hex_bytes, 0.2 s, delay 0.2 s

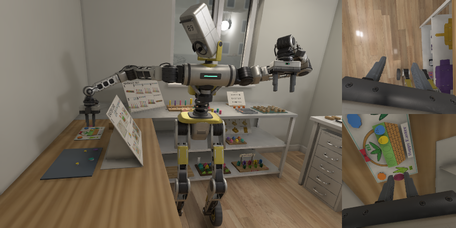R -485 414 1080, 2 99 -11, 99 0 14, 24. L 506 111 815, -4 94 -34, -99 0 11, 60. Base. Camera 495, 1 29 96, 100 -4 0

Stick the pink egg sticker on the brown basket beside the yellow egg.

8D37D28AA7FF80D7D3D41800800800800800800756800800800
